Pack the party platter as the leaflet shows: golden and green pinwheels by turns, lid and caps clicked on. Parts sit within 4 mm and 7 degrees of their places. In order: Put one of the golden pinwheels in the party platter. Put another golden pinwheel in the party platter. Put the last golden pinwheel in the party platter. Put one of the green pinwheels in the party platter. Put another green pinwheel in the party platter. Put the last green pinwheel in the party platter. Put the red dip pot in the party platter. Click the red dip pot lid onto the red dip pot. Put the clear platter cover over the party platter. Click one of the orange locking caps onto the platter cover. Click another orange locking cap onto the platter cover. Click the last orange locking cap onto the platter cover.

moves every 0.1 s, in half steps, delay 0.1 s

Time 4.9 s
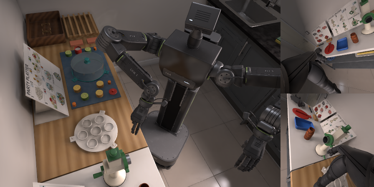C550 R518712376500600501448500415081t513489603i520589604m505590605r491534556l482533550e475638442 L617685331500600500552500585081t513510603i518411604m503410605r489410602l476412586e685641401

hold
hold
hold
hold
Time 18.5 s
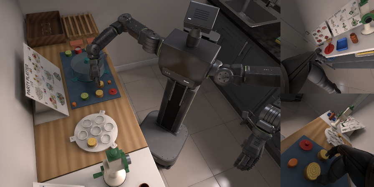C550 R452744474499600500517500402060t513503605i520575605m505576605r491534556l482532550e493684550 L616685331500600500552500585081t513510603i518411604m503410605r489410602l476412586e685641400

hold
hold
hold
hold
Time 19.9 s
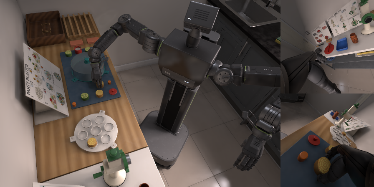C550 R453754476500600500519500402050t513508605i520570606m505571605r491534556l482532550e492685550 L616685331500600500552500585081t513510603i518411604m503410605r489410602l476412586e685641400

Rt500501500i499500500m500499500
Rt500506499i499499499m500500499r500500498l500501499
Rt501512498i499497499m500498498l501500498
Rt501513499i500495500m500495499r500500497l501500498
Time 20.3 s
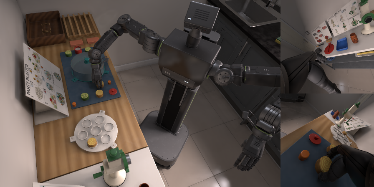C550 R453756476500600500519500402044t513511604i520567605m505567605r491534555l482533550e492686549 L616685331500600500552500585081t513510603i518411604m503410605r489410602l476412586e685641400

Rt501513498i500492499m500492499l501500498
Ri499491499r500500498l501500498
R500496500t500513498r500500498l501500498
R499480498r500500498l500500498
R497460490
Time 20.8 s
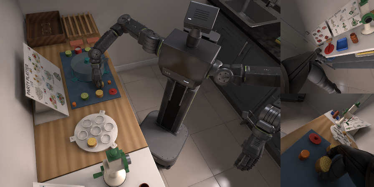C550 R453756476500600500519500402041t513512604i520566605m505566605r491534552l483533547e492686549 L616685331500600500552500585081t513510603i518411604m503410605r489410602l476412586e685641400

R489446470t501514498r500500498l500500498e485494492
R479444446
R469456413
R464474390r500501498l500501499
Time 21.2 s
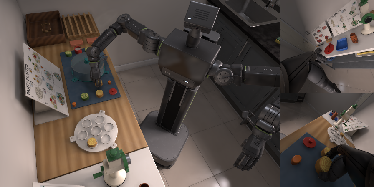C550 R451748472500600500519500402041t513512604i520566605m505566605r492533550l482533545e489684548 L616685331500600500552500585081t513510603i518411604m503410605r489410602l476412586e685641400

R464488375
R466494370
R474496368
R480496366
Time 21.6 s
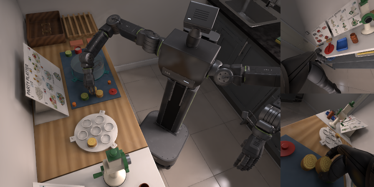C550 R445745452501600501520501402041t513512604i520566605m505566605r492534548l482534544e473680535 L616685331500600500552500585081t513510603i518411604m503410605r489410602l476412586e685641400

R485498364
R492502364
R496506365
R502510370
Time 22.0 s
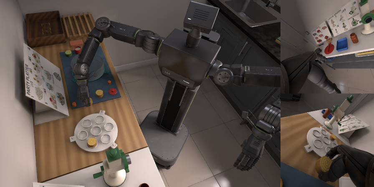C550 R442745428501600501520501402041t513512604i520566605m505566605r492534548l482534544e460673514 L616685331500600500552500585081t513510603i518411604m503410605r489410602l476412586e685641400

R504514384
R507518401
R508524431
R505526455
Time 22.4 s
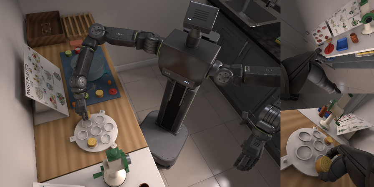C550 R442747407501600501520501402041t513512604i520566605m505566605r492534548l482534544e454671493 L616685331500600500552500585081t513510603i518411604m503410605r489410602l476412586e685641400

R504520478
hold
hold
hold
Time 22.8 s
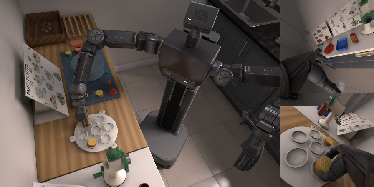C550 R443751401500600501519501402041t513512604i520566605m505566605r492534548l482534544e454672486 L616685331500600500552500585081t513510603i518411604m503410605r489410602l476412586e685641400

R501504504
R499508504
R499512504
R499514504t501510499i500495500m500495499r500501499l500501500
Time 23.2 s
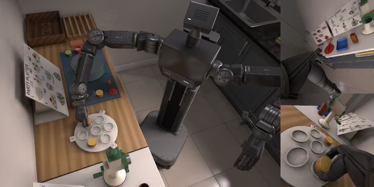C550 R443752401500600501519500402041t513512604i520566605m505566605r492534548l482534544e454673486 L616685331500600500552500585081t513510603i518411604m503410605r489410602l476412586e685641400

R501514502t500504500i500498500m500498500
R503512501t500499500i500501500m500501500r500499500l500499500
R503508501t500499500m500501500r500499501l500499500
Rt500499500i500502500m500502500
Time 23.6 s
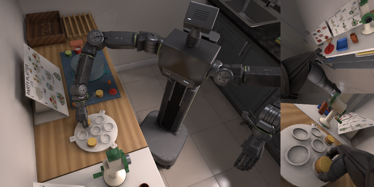C550 R443755401500600500519500402044t512511605i520567605m505567605r492534548l482534543e454674486 L616685331500600500552500585081t513510603i518411604m503410605r489410602l476412586e685641400

Rt500498500i500502500m500502500
Rt500496500i500504500m500504500
Rt500497500m500503500
R501496502r500500503l501499502
R501478504l501499504
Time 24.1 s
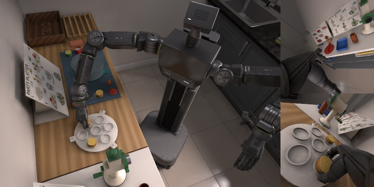C550 R443755401500600500519500402051t512507605i520571605m505571605r492534548l481534543e454674485 L616685331500600500552500585081t513510603i518411604m503410605r489410602l476412586e685641400

R500458508r500499503
R505446530500494500500r500499503
R507444556500486500500t500497500i500503500m500503500l500500501
R513456590500476500500t500496500i500504500m500504500r500500502l500500501
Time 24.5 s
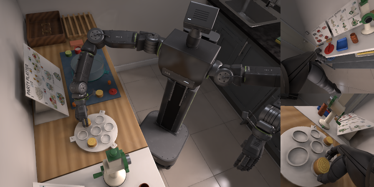C550 R443750403500600500520500402053t512507605i520572605m505571605r492533552l482532547e454672489 L616685331500600500552500585081t513510603i518411604m503410605r489410602l476412586e685641400

R519470616500468500500t500497500m500504500l500500501
R523482629499464498500r500500501l500500502
R527488634499464498500r500500501
R529492635501464497500
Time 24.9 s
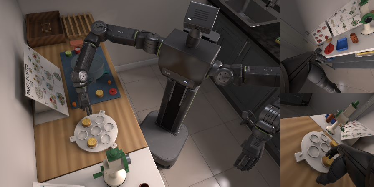C550 R445743420499600500536500407060t512503605i520575605m505575605r492533554l482532549e457673506 L616685331500600500552500585081t513510603i518411604m503410605r489410602l476412586e685641400

R533496634502464499500r500501501
R534502623502464499500
R532508611501468497500e547514569
R528512590501474497500
